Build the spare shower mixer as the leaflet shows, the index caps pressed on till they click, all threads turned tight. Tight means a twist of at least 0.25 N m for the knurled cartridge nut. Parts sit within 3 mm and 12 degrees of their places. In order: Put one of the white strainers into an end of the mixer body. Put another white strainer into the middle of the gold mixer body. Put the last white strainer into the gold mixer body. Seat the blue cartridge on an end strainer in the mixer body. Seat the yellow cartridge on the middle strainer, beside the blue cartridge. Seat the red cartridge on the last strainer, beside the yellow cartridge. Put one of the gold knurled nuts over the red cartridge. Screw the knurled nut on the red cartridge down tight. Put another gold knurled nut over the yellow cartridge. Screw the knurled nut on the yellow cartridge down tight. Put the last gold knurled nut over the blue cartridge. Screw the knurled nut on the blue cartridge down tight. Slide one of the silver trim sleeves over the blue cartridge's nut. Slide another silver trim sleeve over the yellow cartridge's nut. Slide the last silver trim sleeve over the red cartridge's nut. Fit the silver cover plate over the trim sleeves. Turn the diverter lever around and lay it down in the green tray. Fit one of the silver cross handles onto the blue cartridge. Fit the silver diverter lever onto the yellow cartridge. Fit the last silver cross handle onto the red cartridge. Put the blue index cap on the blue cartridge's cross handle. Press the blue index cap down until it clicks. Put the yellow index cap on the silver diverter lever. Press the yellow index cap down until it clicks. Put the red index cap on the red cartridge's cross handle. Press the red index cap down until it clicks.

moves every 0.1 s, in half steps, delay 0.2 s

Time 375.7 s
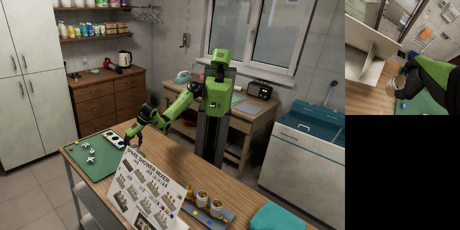C528 R452687509500600500414500448043t516516625i524574625m507574625r489543556e489686575

R536500477500486500500
R552498467500478500500
R561498461500474500500
R573498455500470500500
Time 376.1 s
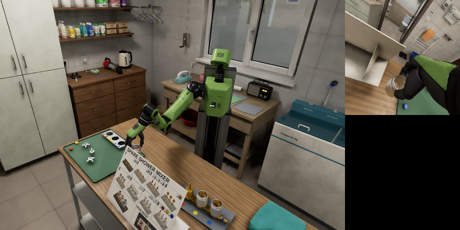C528 R456687507500600500417500444043t517516625i524574625m507574625r489543556e491687574

R581498449500466500500t500522496
R585498447500466500500
R585500447500466500500
R585500447500466500500
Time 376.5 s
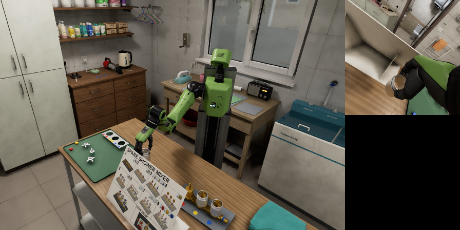C528 R471687498500600500431500427043t517516625i524574625m507574625r489543556e500688568

R587500447500468500500
R587498447498468500500
R585498447500470500500
R585498447500470500500
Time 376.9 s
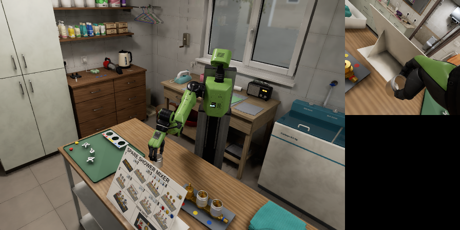C528 R489687487500600500452500412043t516516625i524574625m507574625r489543556e511687561

R585498447498470500500
R587500447498472500500
R585500449500474498500
R579500453500478500500
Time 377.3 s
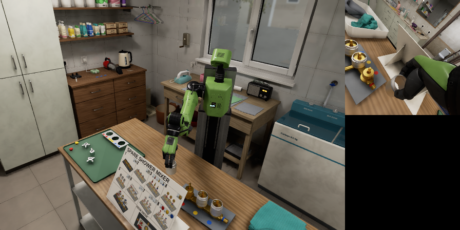C528 R507687475500600500473500404043t516516625i524574625m507574625r489543556e523683555

R569498459498480500500
R558498467498486500500
R544498475500490500500
R524500486500494500500
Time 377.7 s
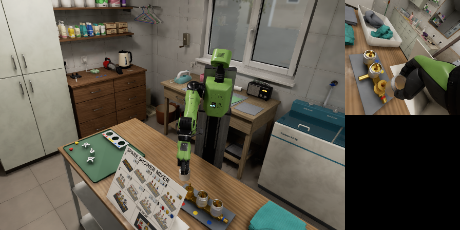C528 R524687465500600500491500400043t516516625i524574625m507574625r489543556e532677550

hold
hold
hold
hold
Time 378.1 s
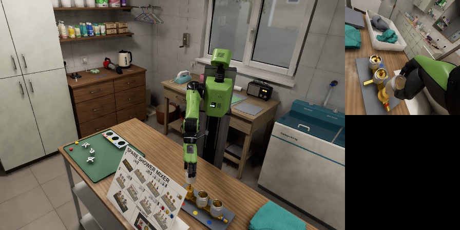C528 R530687462500600500496500400043t516516625i524574625m507574625r489543556e535674549

hold
R500500502
hold
hold
R500500500
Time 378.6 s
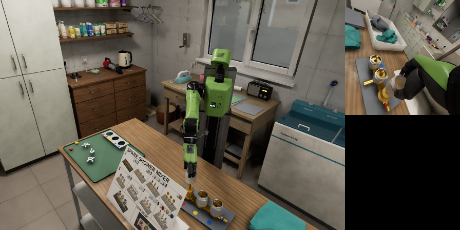C528 R530687462500600500496500400043t516516625i524574625m507574625r489543556e535674549

hold
R500504500
R500520500500498500500
R500540500500496502500t500522495
R500552500498496502500
R500552500498496502500
